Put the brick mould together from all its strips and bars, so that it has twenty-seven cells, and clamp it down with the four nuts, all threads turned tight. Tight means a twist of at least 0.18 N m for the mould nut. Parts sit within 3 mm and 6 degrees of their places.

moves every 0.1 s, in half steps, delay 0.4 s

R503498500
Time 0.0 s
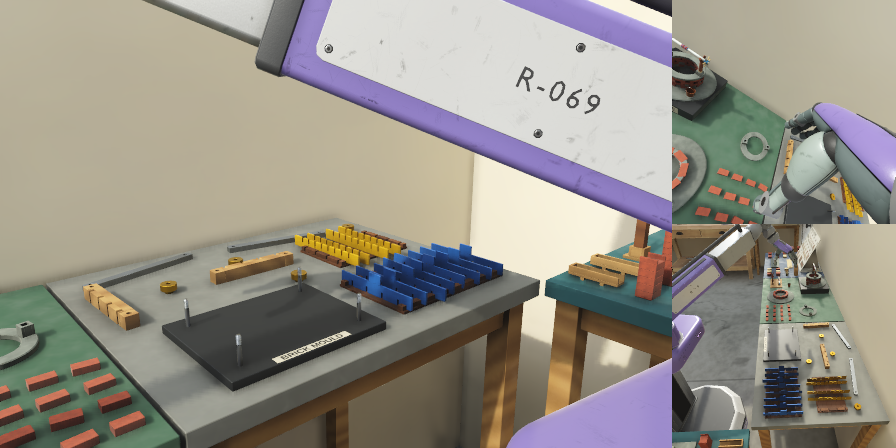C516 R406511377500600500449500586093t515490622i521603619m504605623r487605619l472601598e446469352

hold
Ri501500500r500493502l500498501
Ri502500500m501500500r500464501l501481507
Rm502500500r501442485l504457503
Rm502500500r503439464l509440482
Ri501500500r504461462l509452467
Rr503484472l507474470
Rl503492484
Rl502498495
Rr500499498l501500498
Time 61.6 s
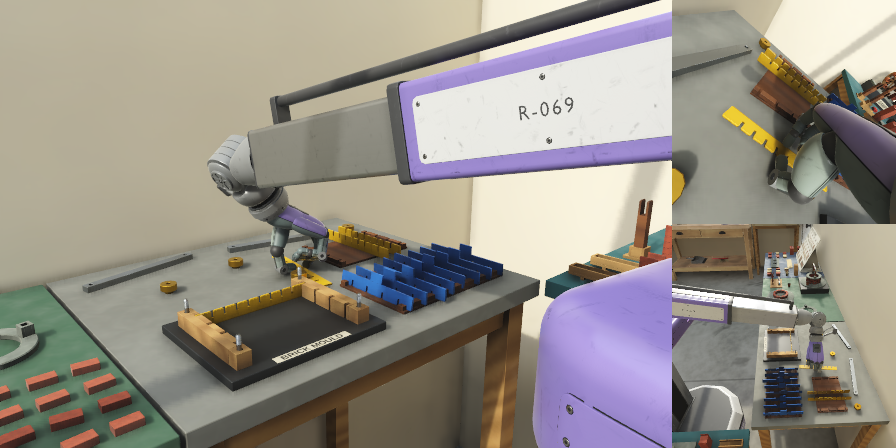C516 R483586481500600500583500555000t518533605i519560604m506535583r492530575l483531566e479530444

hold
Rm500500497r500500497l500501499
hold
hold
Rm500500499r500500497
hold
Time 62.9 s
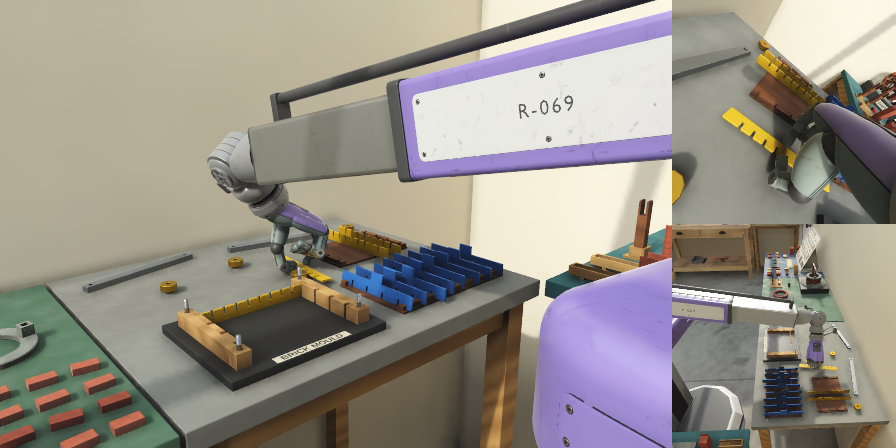C516 R484584481500600500583500555000t518533605i519561605m507532573r492529566l483531558e479529444

R501448498
R503448500
R502446501
R503454500
R501466498
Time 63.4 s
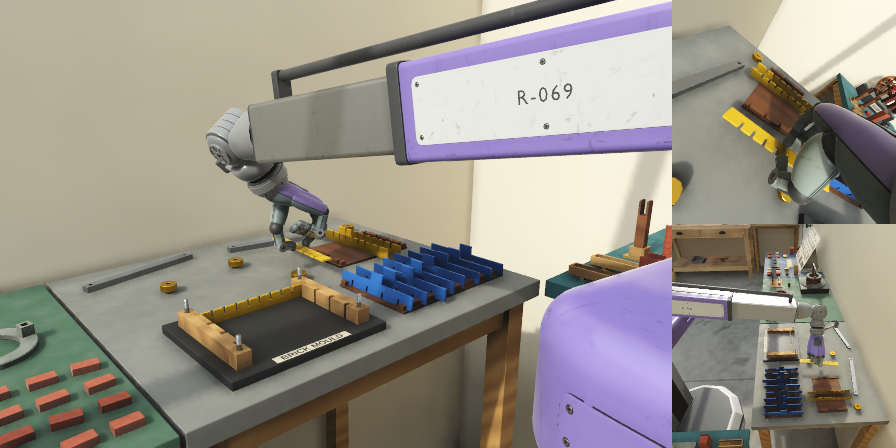C516 R483575481500600500583500555000t518533605i519561605m507532573r492529566l483531558e479522444

R503480500
R503490500
hold
hold
hold
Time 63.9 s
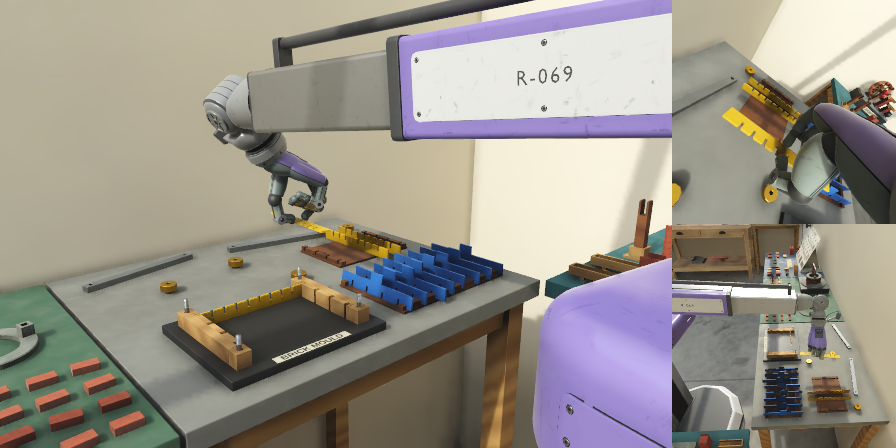C516 R483564481500600500583500555000t518533605i519561605m507532573r492529566l483531558e479512444

B496499500
B486497500
B472494500
B458490500
B447488500
B442487500
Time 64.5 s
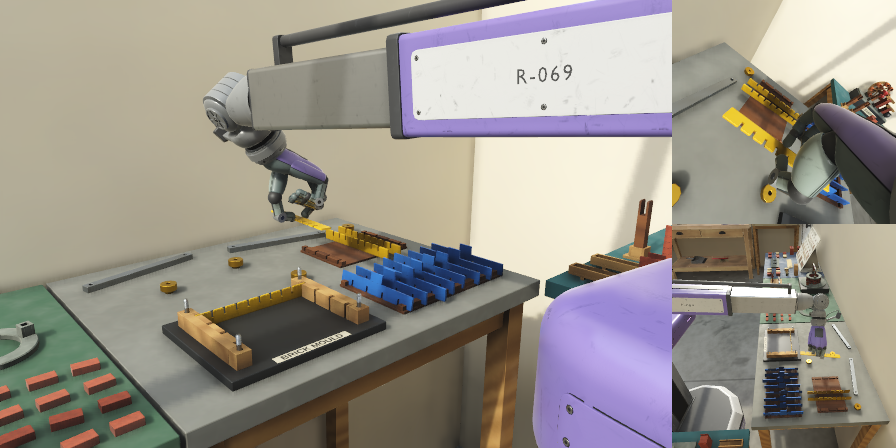C516 R483564481500600500583500555000t518533605i519561605m507532573r492529566l483531558e479511443

B442487500
B447488500
B455490500
B466492500
Rt499503498r500501498 B481495500
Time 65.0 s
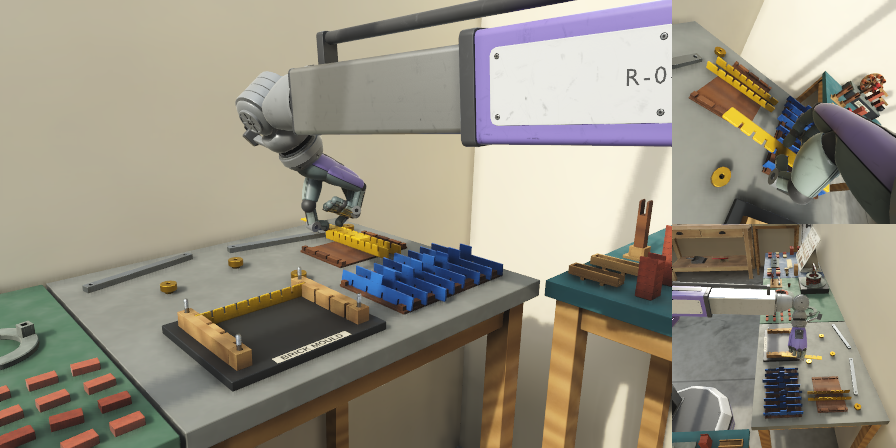C516 R500563463500600500584500555000t518533605i519561605m507532573r492529566l483531558e495511426

hold
hold
hold
hold
hold
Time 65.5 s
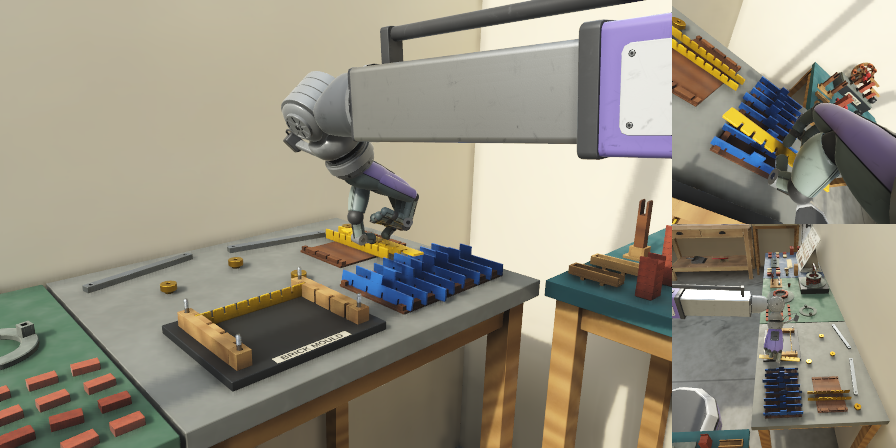C516 R514563448500600500583500555000t518533605i519561605m507532573r492529566l483531558e510511411

R499498494500494500500
R496498489500486500500
R489498482502476501500
R487496478502470501500
R482498474500464503500
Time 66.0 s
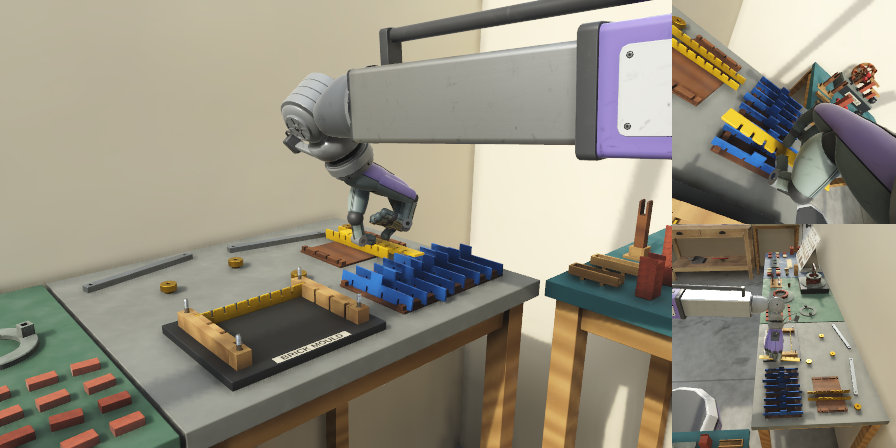C516 R514563448500600500583500555000t517533605i519561605m507532573r492529566l483531558e510511411

R480498473500462503500
R480498473502462501500
R483498472502462501500
R483498472500462503500
R482498471500460503500
